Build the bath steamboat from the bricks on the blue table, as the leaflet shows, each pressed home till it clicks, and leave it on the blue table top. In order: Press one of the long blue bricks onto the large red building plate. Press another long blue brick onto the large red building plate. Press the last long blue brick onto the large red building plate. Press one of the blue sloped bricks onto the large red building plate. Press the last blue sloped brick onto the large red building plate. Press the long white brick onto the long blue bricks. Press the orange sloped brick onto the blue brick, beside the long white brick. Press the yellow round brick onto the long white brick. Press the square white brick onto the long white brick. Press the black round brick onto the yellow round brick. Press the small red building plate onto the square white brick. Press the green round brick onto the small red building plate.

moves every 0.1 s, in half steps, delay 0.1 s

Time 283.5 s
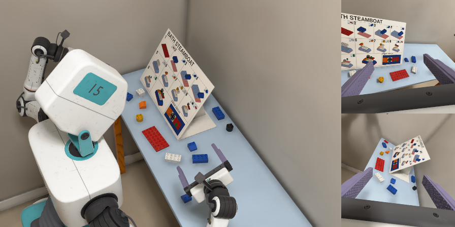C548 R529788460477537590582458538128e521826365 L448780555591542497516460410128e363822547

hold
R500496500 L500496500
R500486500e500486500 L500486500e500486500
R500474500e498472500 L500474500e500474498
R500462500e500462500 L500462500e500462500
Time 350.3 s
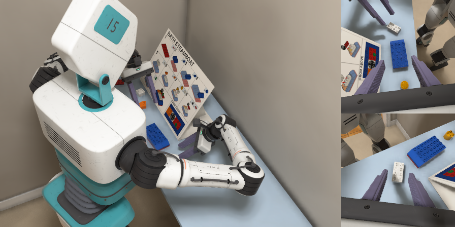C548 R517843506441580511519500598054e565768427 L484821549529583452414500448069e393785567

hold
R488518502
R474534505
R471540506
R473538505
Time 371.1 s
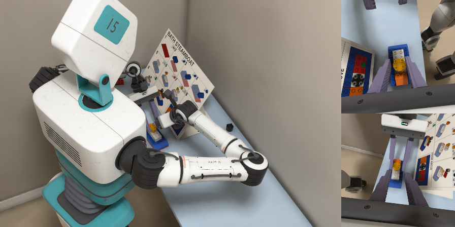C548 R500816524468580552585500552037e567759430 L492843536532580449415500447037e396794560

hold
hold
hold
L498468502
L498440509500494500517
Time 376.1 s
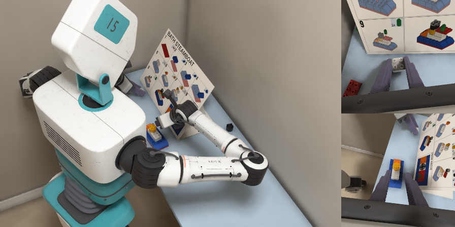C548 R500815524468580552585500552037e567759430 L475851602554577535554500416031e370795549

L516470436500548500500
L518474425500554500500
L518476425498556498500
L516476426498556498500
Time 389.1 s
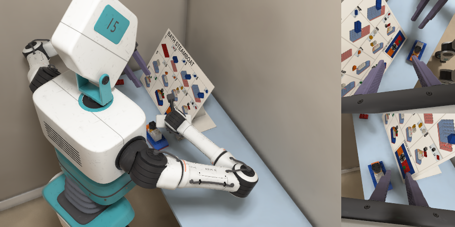C548 R512821527497577564600501504037e563774427 L481800568553582478463500407070e376770569

R592502450500502498500 L497482539500446510500
R574506463 L493490536498444509500
R553508480 L486498535498444509500
R527506491 L482508536498444509500
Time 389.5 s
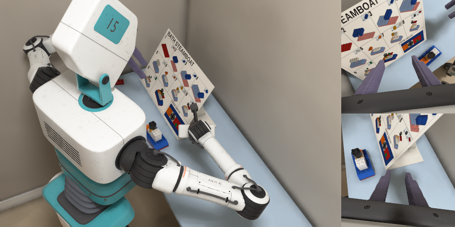C548 R532821516498576565600500503037e565766405 L480795576551586501504499400070e377767571

L480516532497444507500
L475524531497444505500
L472532532499444504500
R500500500 L470540534498446502500
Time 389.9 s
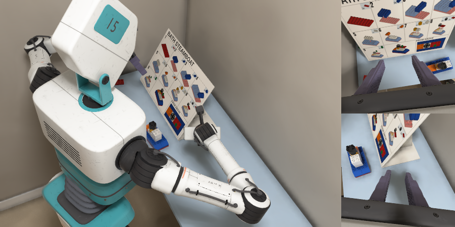C548 R535822515498577564600500503037e565765402 L476798584542589519546498411070e378767571

L471544538500446500500
L466552545502444500500
L465558550502444500500
L465564551504444499500
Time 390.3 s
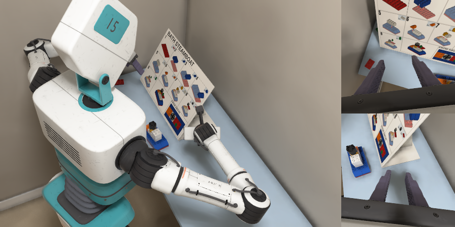C548 R535822515498577564600500503037e565765402 L469808593530589535579498438070e377770569

L463572554508444498500
L460576559510444500500
L456580559510446500500
L452582556510448500500
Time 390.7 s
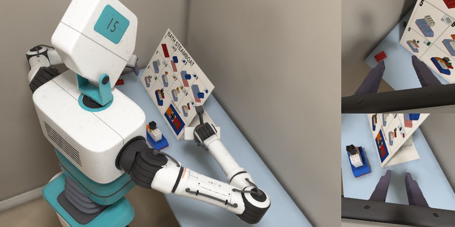C548 R535822515498577564600500503037e565765402 L461824605512587548597499477070e378776567

L449580551511452502500
L453564531509464502500
L461544511504480501500
R500500500 L476520503502492500500
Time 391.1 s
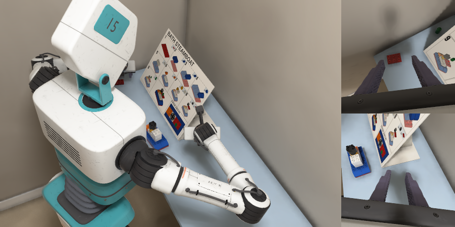C548 R535822515498577564600500503037e565765402 L450841616493583555599500512070e381783564

L492504502
hold
hold
hold
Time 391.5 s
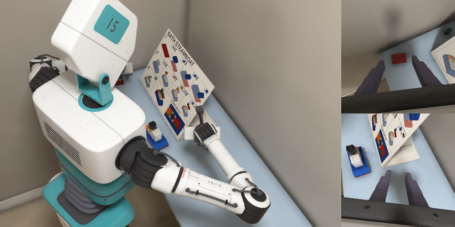C548 R535822515498577564600500503037e565765402 L447843616491583555599500516070e379784563

hold
L498518513
L496536523
L497542527
L497540527
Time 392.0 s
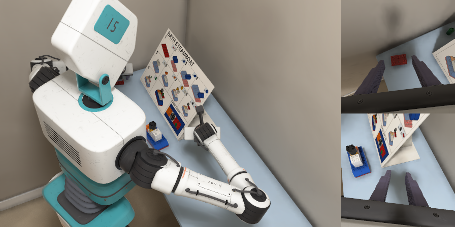C548 R535822515498577564600500503037e565765402 L447846618491583555599500516070e380785563

L496532521
L496522513
L499510506
L500502502
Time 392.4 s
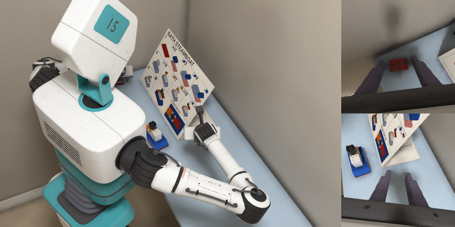C548 R535822515498577564600500503037e565765402 L446854623491583555599500516070e382787562

hold
L500500500500498500460
L500500500500498500460
L500500500500500500460
hold
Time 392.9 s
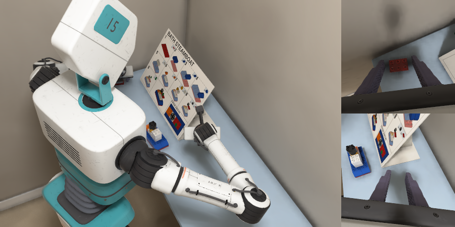C548 R535822515498577564600500503037e565765402 L446855624491583555599500516070e382787562

L498500500500500500460
L500500500500500500460
L500500500500500500490
L500500500500500500490
L500500500500500500490
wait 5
L508480490498510500500
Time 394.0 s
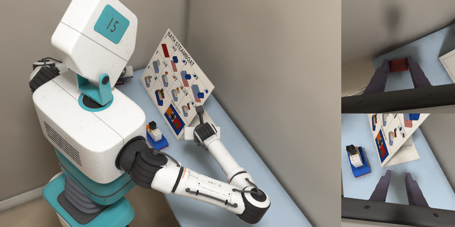C548 R535822515498577564600500503037e565765402 L446855624491583555599500516047e382787562

L518460476496522499500
L528456456493536497500
L539466440492548500500
L550474429494556499500
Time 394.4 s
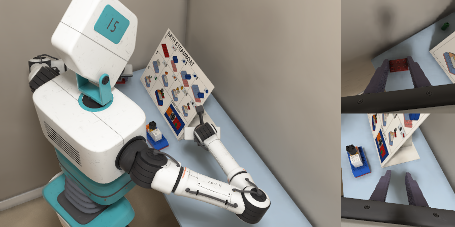C548 R535822515498577564600500503037e565765402 L450848618501584554600499500047e377783563

L557478424496558499500
L560484421500556500500
L566490418502556500500
L567496416504558497500
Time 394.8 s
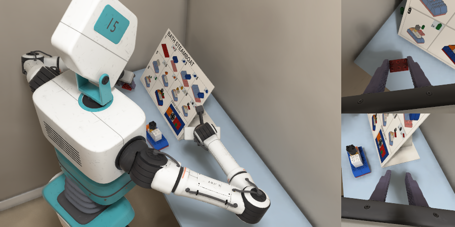C548 R535822515498577564600500503037e565765402 L462843601522586547591499458047e372779563

L563500415504558497500
L559506415504556497500
L556516420501552496500
L538534444501536496500
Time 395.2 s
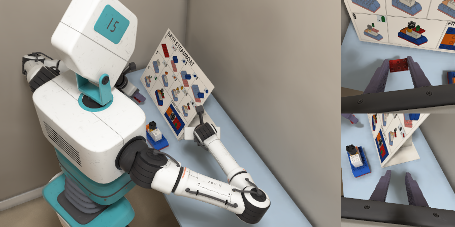C548 R535822515498577564600500503037e565765402 L474843585540584537568500427047e373780563

L517550472500518498500
L504550491e505512495
L500540498
L500522502
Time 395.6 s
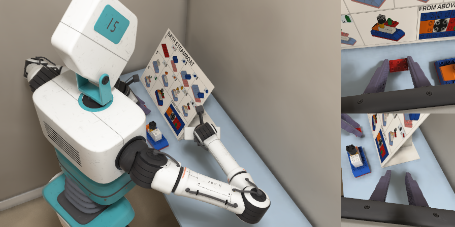C548 R535822515498577564600500503037e565765402 L481852574549583527549500413047e374784561

hold
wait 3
L500500500500500500510
L500500500500500500508
hold
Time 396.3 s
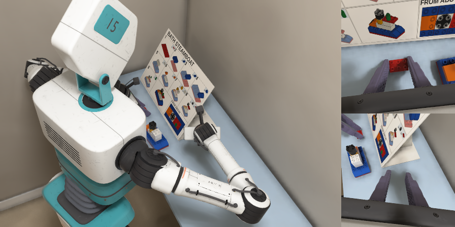C548 R535822515498577564600500503037e565765402 L481855574549583527549500413047e375785561

hold
hold
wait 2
L500470500
L500440500500504500500
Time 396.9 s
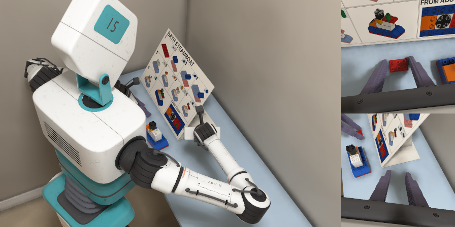C548 R535822515498577564600500503037e565765402 L481855574549583527549500413055e375785561

L498440502500524500500
L495456505500544500500
L493468507500554498500
L493478507500556498500
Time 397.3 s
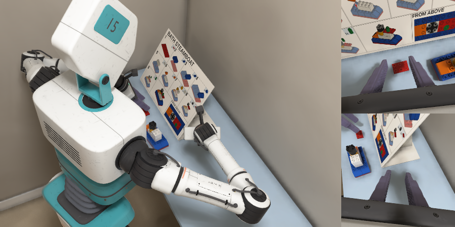C548 R535822515498577564600500503037e565765402 L481843575553583519533500406055e371775564

L495484507500556498500
L495488507500556498500
L493492505500556498500
L493496503499556496500
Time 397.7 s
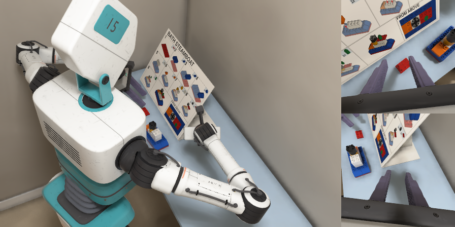C548 R535822515498577564600500503037e565765402 L479839577557582495492500400055e369768566

L495498505499556496500
L495502505500556498500
L494506503500556498500
L495510505500556498500
